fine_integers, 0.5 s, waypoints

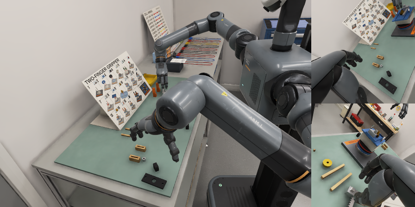R 494 -355 81, 0 5 -100, -3 100 5, 32, tips 17 23 123, 26 71 124, 6 70 124, -13 40 67. L 481 318 252, 0 0 -100, -70 72 0, 96, tips 17 22 117, 30 -115 118, 6 -116 119, -19 -116 116. Base. Camera 425 713 660, 11 -83 -55, -99 -7 -9
49361,-35524,8118,444,-31385,-792,3170,1678,2266,12348,2574,7123,12441,560,7048,12434,-1310,4021,6662,48145,31789,25193,-11844,29056,28,9600,1684,2152,11681,3011,-11544,11814,560,-11624,11922,-1889,-11569,11557,0,0,0

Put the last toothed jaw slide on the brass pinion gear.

49193,-35329,3259,451,-31434,-875,3191,1671,2252,12347,2570,7082,12451,560,6992,12394,-1322,4045,6612,48151,31792,25189,-11845,29058,28,9600,1697,2174,11699,3001,-11541,11817,560,-11652,11919,-1915,-11568,11555,6,0,-3
